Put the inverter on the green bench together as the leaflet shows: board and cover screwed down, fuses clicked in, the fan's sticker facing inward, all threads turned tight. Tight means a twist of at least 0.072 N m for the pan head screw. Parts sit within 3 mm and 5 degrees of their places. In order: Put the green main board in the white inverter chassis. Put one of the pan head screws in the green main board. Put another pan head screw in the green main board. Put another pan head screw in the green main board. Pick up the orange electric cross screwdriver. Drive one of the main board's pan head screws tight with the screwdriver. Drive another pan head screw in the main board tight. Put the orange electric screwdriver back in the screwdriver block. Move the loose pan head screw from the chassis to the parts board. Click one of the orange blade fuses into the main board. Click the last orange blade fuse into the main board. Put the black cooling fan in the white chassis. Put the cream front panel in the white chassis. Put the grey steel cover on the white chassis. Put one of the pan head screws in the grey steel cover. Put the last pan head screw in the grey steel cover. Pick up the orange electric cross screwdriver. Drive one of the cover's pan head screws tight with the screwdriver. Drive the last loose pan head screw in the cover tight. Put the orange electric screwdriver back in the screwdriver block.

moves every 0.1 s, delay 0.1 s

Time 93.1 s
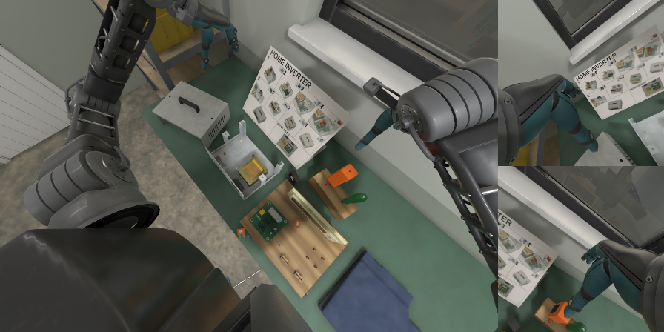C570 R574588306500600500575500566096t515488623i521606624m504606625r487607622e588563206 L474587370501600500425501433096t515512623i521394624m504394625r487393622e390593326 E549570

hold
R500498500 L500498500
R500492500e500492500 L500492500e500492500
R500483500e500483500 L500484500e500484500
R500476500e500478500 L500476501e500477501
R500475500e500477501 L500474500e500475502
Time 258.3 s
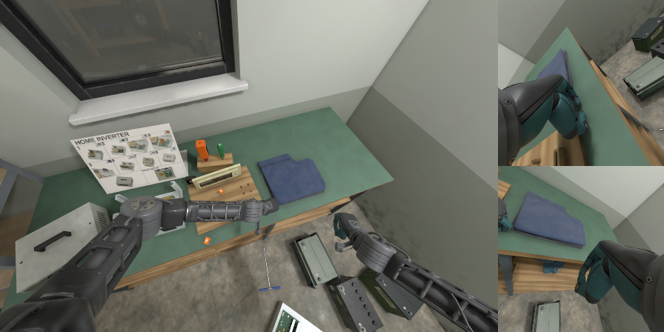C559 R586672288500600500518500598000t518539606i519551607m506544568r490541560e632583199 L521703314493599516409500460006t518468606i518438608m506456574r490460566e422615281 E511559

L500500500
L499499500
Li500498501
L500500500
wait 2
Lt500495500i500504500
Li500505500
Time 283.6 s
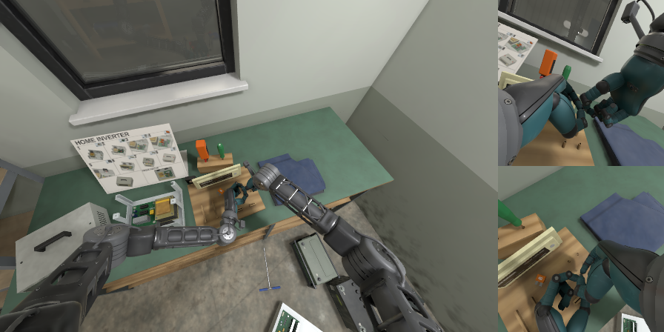C559 R494671329438576482550556565000t517536607i518558608m506543574r490540566e574615254 L492672331561542567557535426000t518462606i519448608m506456564r490457557e399623264 E511559

Rt500497499i500499499
Rt500500498i500499498m500500499r500500499
Rt501504497i501497497m500500497r500500497
Ri501495497
Rt500501500i500498499m500500497r500500497
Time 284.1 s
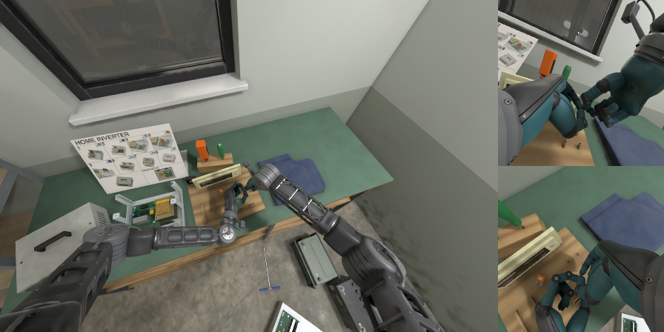C559 R494671329438576482550556565000t518536605i519555607m506544572r490540564e574615254 L492672331561541567557535426000t518462606i519448608m506456564r490457557e399623264 E511559

Rt500503499i500495498m500500497r500500497
Rt500504499i501495498m500500497
Rt500505498i501494497m500500497r500500497
Rt500506498m500500497r500501497
Rt501506498i501494497m500500497
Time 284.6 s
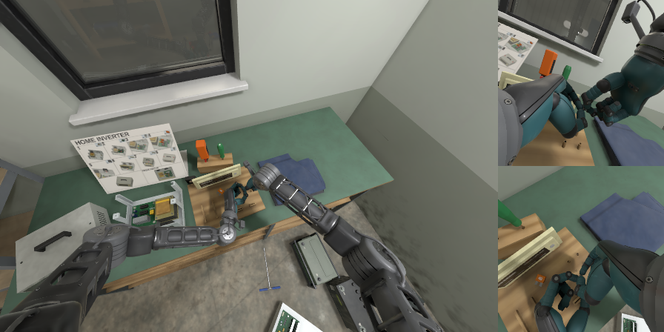C559 R494671329438576482550556565000t517536606i519555608m506544567r490540560e574615254 L492672331561541567557535426000t518462606i519448608m506456564r490457557e399623264 E511559

Rm500500497r500501498 Lt500498499i500502499
Lt501500500i500501500
Lt500502500i500498500
Rm500501499r500501499 Lt500505500i499495500
Lt500508502i499489500m500500502r500501502
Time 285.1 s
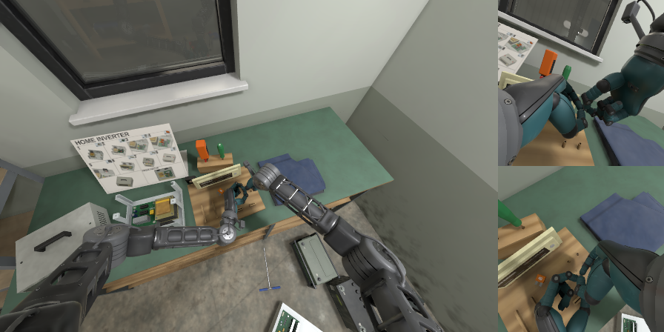C559 R494671329438576482550556565000t517536606i519555608m507544564r490542557e574615254 L492672331561541567557535426000t518463606i519448608m506456564r490457557e399623264 E511559

Lt500504500i499492500r500501505
Lm500501507r500502506
Lt500499499m500501507r500501505
Lm500500506r500501503
Lm500500502r500501502
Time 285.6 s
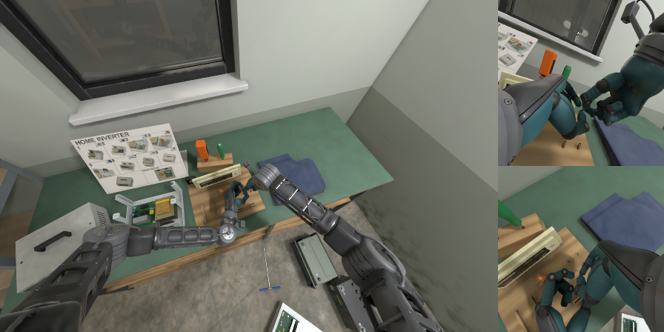C559 R494671329438576482550556565000t518536606i519555608m507545563r490542557e574615254 L492672331561541567557535426005t518468607i518438608m506457572r490459564e399623264 E511559

Lm500500502
Lr500500501
hold
L498499498
L495497495
L492495492
L492495491
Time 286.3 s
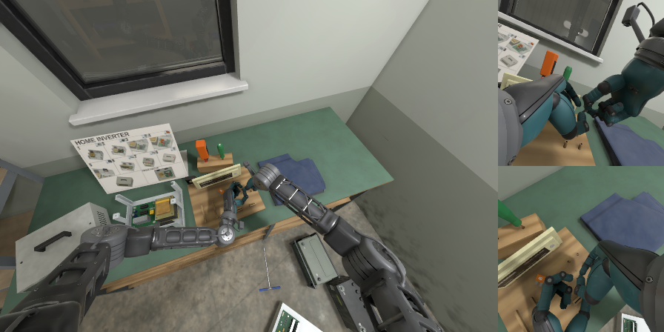C559 R494671329438576482550556565000t518536606i519555608m507545563r490542557e574615254 L491672330561542567557535426005t518468606i518438608m507457574r490460566e398623264 E511559

L494496493
hold
hold
hold
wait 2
R502499499502496500500 L493495493
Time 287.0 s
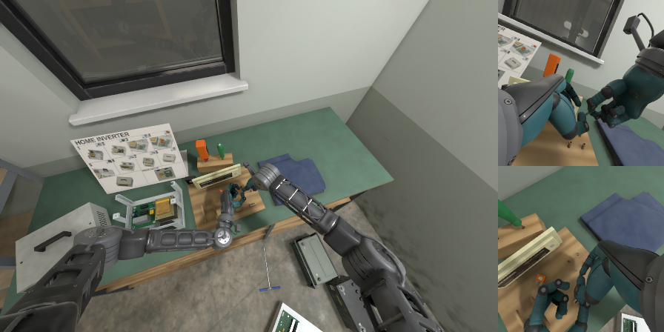C559 R494671329438576482550556565000t518536606i519555608m507545563r490542557e574615254 L489670327561542567557535426005t518468606i518438608m507457574r490460566e395622262 E511559

R503499498503492500500 L486491487500500501500
R504499497504488500500 L482489488499503505500
R505497497506485500500 L483488494497507509500
R506496498507483500500 L484488500496509511500
R506497498506483500500 L485489502496510512500e475471505
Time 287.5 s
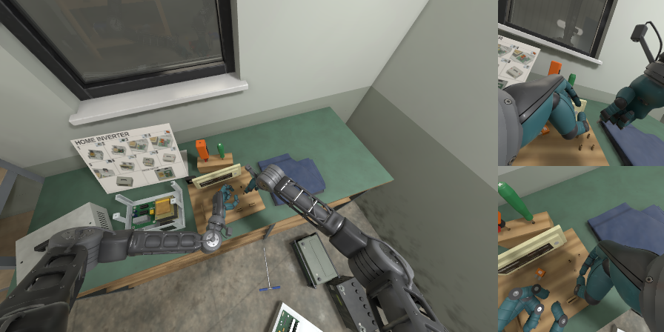C559 R496670327443578476536550578000t518536606i519555608m507545563r490542557e578615253 L481665323561549562549538422005t518468606i518438608m507457574r490460566e386616261 E511559

R506498497506483500500 L486490502495511513500
R505497497506483500500e512494499 L486489503495511514500
R505496497507483500500 L486489503495510514500
R506497498507484500500 L487489504496510513500
R506498496506483500500 L487489504496510513500
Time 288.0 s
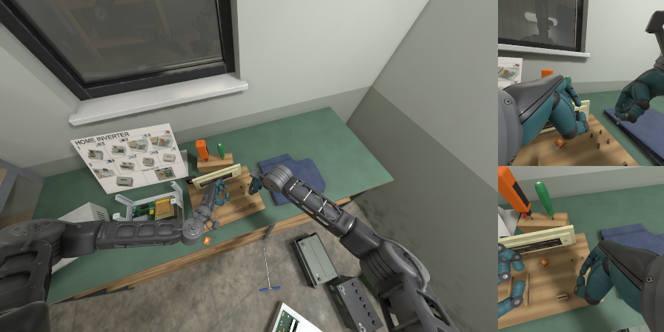C559 R499668326452582469510540591000t518536606i519555608m507545563r490542557e584613252 L474660324557568546524539411005t518468606i518438608m507457574r490460566e374601262 E511559

R506497496506483500500 L486490503495510513500
R506497497506483500500 L487489503495511513500
R506497497506484500500 L487489503495511514500
R506497497506484500500 L487490503495510514500
R505497497506483500500 L487490503495510513500
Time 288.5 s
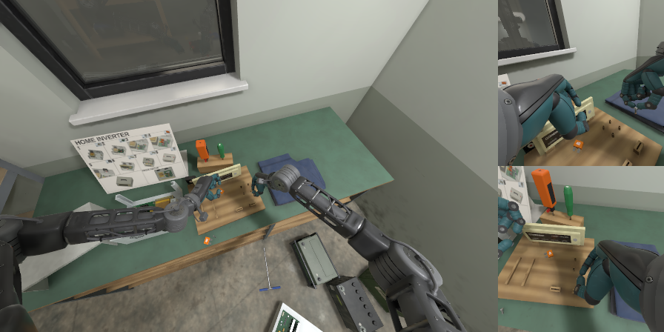C559 R503667324462586465481529594000t518536606i519555608m507545563r490542557e588611251 L466655325545585529497534406005t518468606i518438608m507457574r490460566e366588260 E511559

R505497497506483500500 L487490503495510513500
R505497496506483500500 L487490503495510514500
R506497496506483500500 L488490503496511514500
R506497496506483500500e506495500 L488490503496511513500
R505497496506484500500e506495500 L487490503495510513500
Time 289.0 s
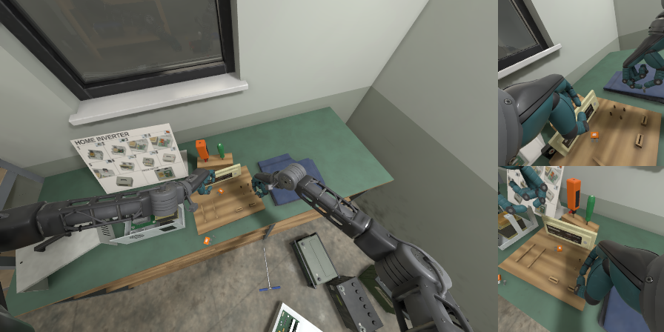C559 R506666322473590466452519586000t518536606i519555608m507545563r490542557e591610250 L459650325527595514472522406005t518468606i518438608m507457574r490460566e362578259 E511559

R505497496507484500500e505496500 L487490503495510514500
R506497496507483500500 L487491503495510514500
R506497496506483500500 L488491503495510513500
R506497496506483500500 L491492502496509511500
R505497496506483500500 L493494501497507509500
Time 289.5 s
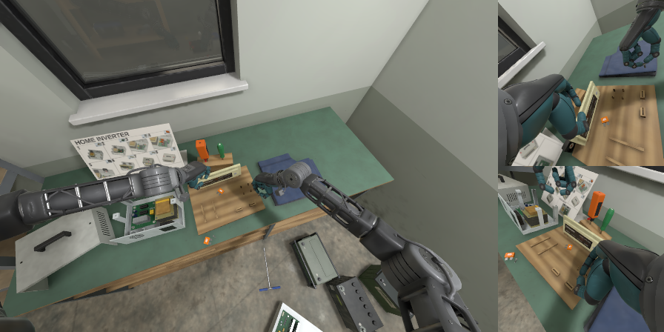C559 R509664320484594470428509569000t518536606i519555608m507545563r490542557e594607250 L451645327506600503453505412005t518468606i518438608m507457574r490460566e362571260 E511559

R506497496506483500500 L496498500
R506497496506483500500
R506497495506483500500
R506497495506484500500
R506497496506484500500
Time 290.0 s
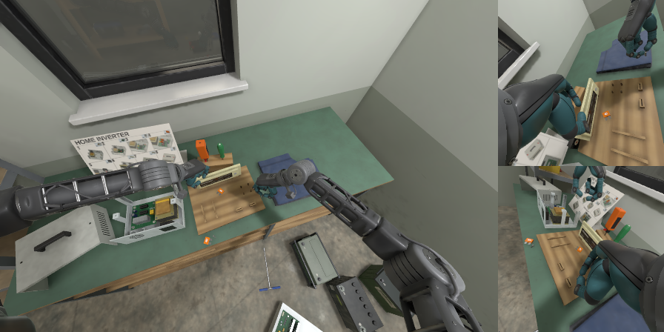C559 R513663318492597478410503544000t518536606i519555608m507545563r490542557e594607250 L450644327500600501449500414005t518468606i518438608m507457574r490460566e362570261 E511559

R505497496506483500500
R505497496506483500500
R505497495506483500500
R506498495506483499500
R506498495506483499500
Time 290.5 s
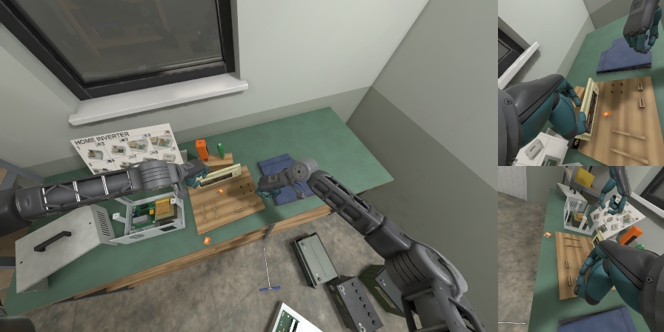C559 R516661316498599488401499514000t518536606i519555608m507545563r490542557e595606250 L450644327500600501449500414005t518468606i518438608m507457574r490460566e362570261 E511559

R506497496506483500500
R506497496506484500500e503495501
R506498496505487500500e504495501
R504498497504490500500
R502499498502494500500t500505497i502493496r500501499
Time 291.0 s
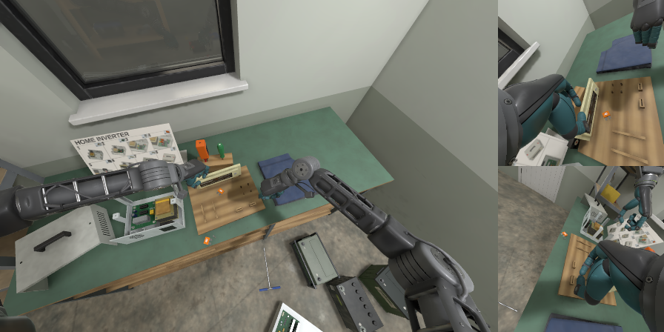C559 R519660314500600499401500486000t518536606i519555608m507545563r490542557e596604251 L450644327500600501449500414005t518468606i518438608m507457574r490460566e362570261 E511559

hold
hold
hold
B500501502
B502501508
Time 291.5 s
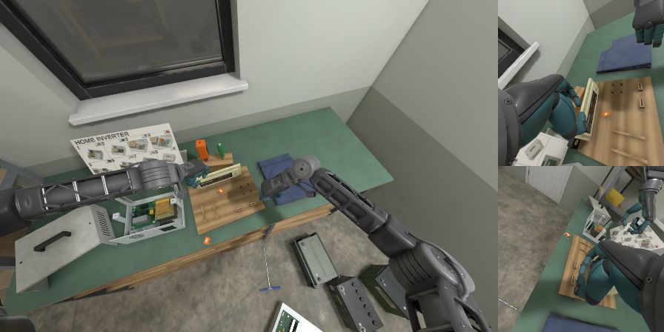C559 R520660314500600500401500483000t518535606i520554608m507545563r490543556e596604251 L450644327500600501449500414005t518468606i518438608m507457574r490460566e362570261 E511559

B504502517
B506504526
B509505535
B512506543
B514507551
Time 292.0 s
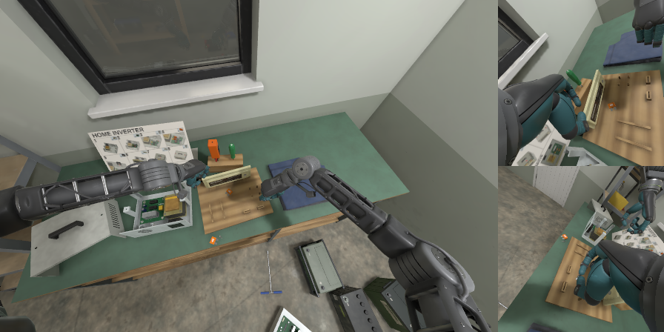C559 R520667313500600500402500482000t518535606i520554608m507545563r490543556e598611248 L450651325500600501450500414005t518468606i518438608m507457574r490460566e364577260 E511559

B516507558
B518507564
B521507569
B523507574
B525506578
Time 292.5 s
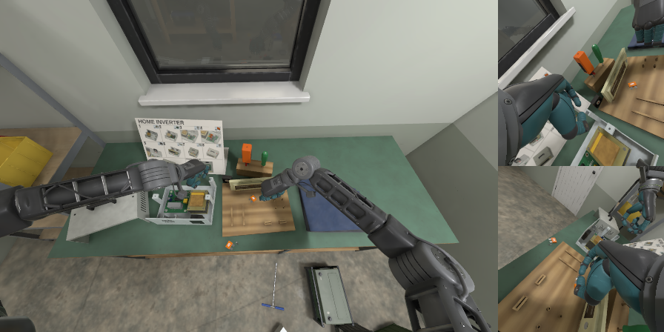C559 R518665311500600499402500481000t518535606i520554608m507545563r490543556e598610245 L448649323500600501450501413005t518468606i518438608m507457574r490460566e364576258 E511559

B526504581
B527503583
B528502584
B528500583
B527498582
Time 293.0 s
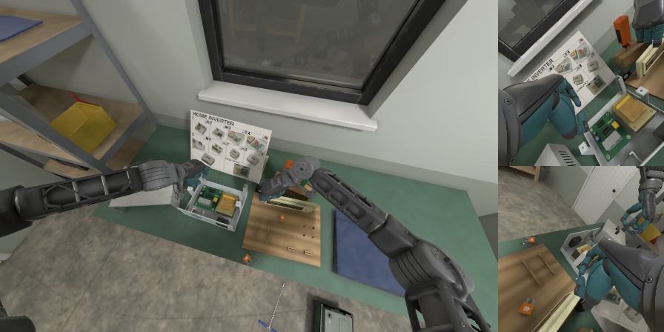C559 R520659311500600499402500480000t518535606i520554608m507545563r490543556e599604245 L450643322500600501451501413005t518468606i518438608m507457574r490460566e365570256 E511559

B525497580
B524495577
B522494572
B520494567
R500500500 B518494561
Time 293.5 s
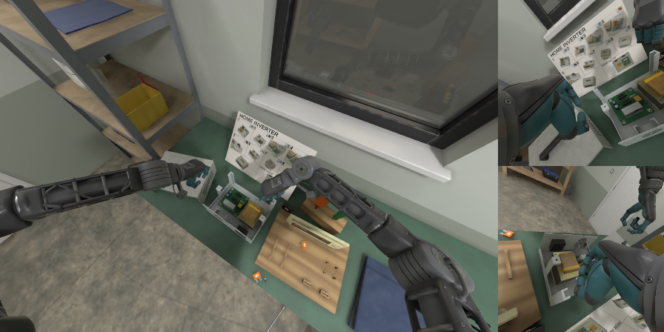C559 R521663309500600499402500481000t517535606i520554608m507545563r490543556e599607243 L451647320500600501450501413005t518468606i518438608m507457574r490460566e365573255 E511559

Rt501507497 B515493555
B513493547
B510495539
B508496531
B505497523
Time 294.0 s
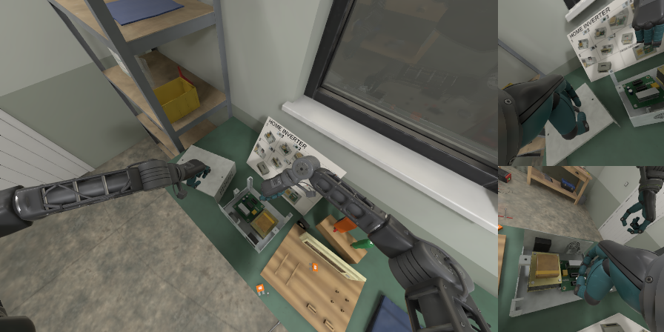C559 R520665317500600500402500483000t518536606i520554608m507545563r490543556e597610252 L451649329500600501449501414005t518468606i518438608m507457574r490460566e364576264 E511559

B503498513
hold
hold
R498516500499500499500
R497533500498500499500
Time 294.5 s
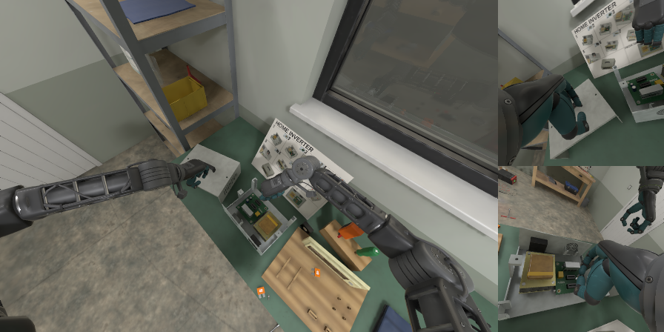C559 R524667315500600500401500484000t518536606i520554608m507545563r490543556e600611251 L454651328500600501448500414005t518468606i518438608m507457574r490460566e366577263 E511559

R495541500497500499500
R496540501497500498500
R496539501497499498500
R497536501
R498523499499500499500
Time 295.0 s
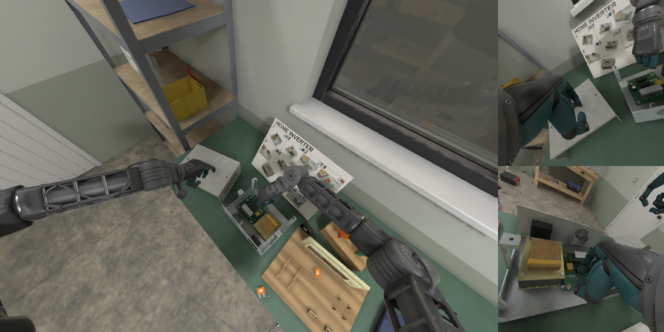C559 R522688315503600494402502483000t518536606i520554608m507545563r490543556e591618253 L454651328500600501448500414005t518468606i518438608m507457574r490460566e366577263 E511559

hold
R500500501
R500500501
hold
hold
R503504500
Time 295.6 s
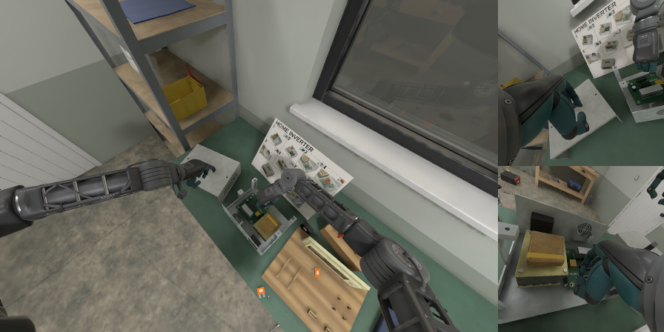C559 R522692315504600493401502483000t518536606i520554608m507545563r490543556e588620253 L454651328500600501448500414005t518468606i518438608m507457574r490460566e366577263 E511559

R505508501499500501500
R504509501t502507496i499494496
R501507501
hold
R500501500i501495497
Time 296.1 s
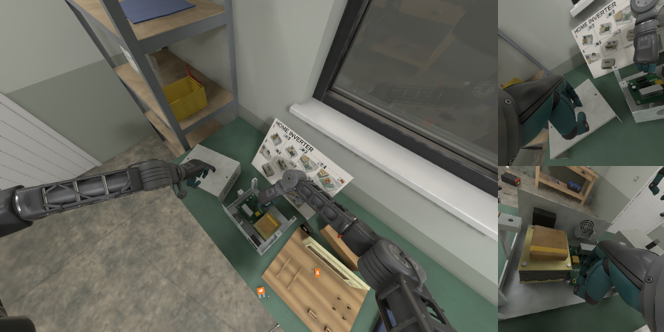C559 R523695315503600492401501483000t519535606i519554608m507545563r490543556e586621253 L454651328500600501448500414005t518468606i518438608m507457574r490460566e366577263 E511559

hold
hold
hold
R500501500
R499503500
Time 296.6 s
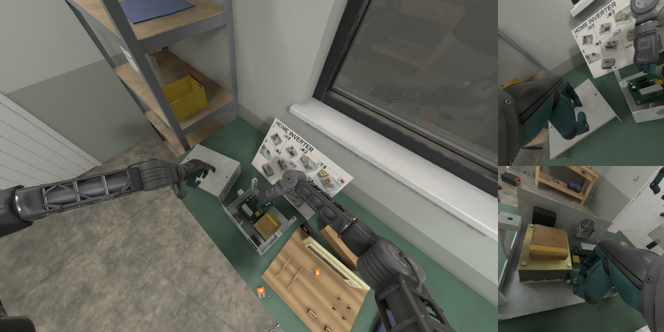C559 R523696315503600493401501483000t519536606i519554608m507545563r490543556e586621253 L454651328500600501448500414005t518468606i518438608m507457574r490460566e366577263 E511559

R499504500
R499504500
R499504500
R499504500
R499503500
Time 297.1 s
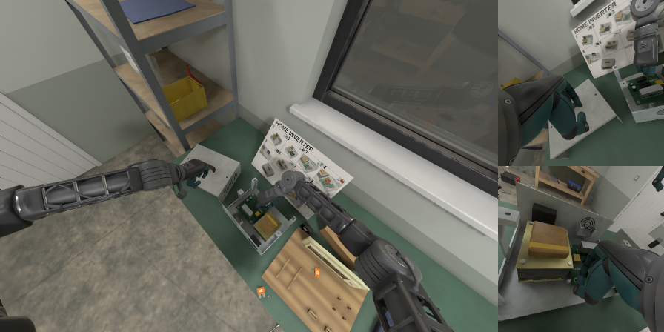C559 R522698315503600493401501483000t519536606i519554608m507545563r490543556e585621253 L454651328500600501448500414005t518468606i518438608m507457574r490460566e366577263 E511559

R500502500
R500502500
R500502500
hold
R499501500
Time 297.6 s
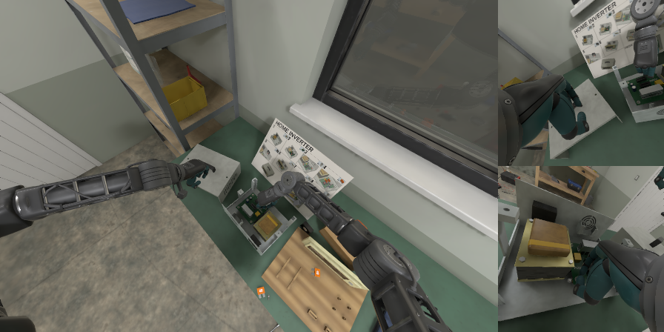C559 R522699315503600493401501483000t519536606i519554608m507545563r490543556e584622253 L454651328500600501448500414005t518468606i518438608m507457574r490460566e366577263 E511559

hold
R500501500
hold
R500501500
R500501500
R500501500t500507496
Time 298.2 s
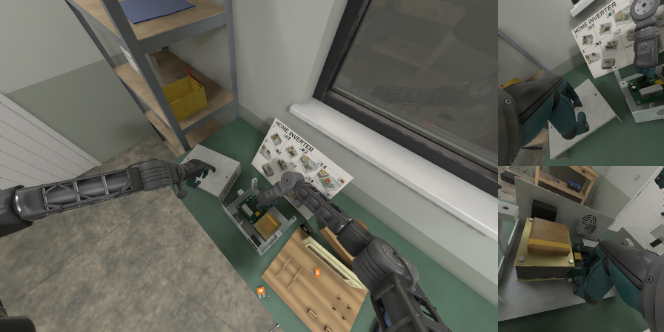C559 R522700315503600493401501483000t519536606i519554608m507545563r490543556e584622253 L454651328500600501448500414005t518468606i518438608m507457574r490460566e366577263 E511559

hold
R500501500
hold
R500502500e501497502
hold
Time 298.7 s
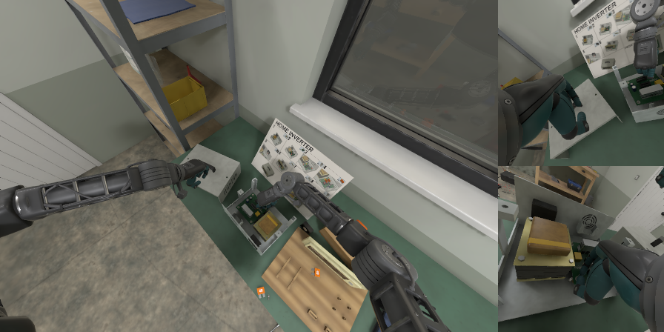C559 R522700315503600492401501483000t518536606i519554608m507545563r490543556e583622253 L454651328500600501448500414005t518468606i518438608m507457574r490460566e366577263 E511559

R501501501
R501501500
R500502500
hold
R500499500
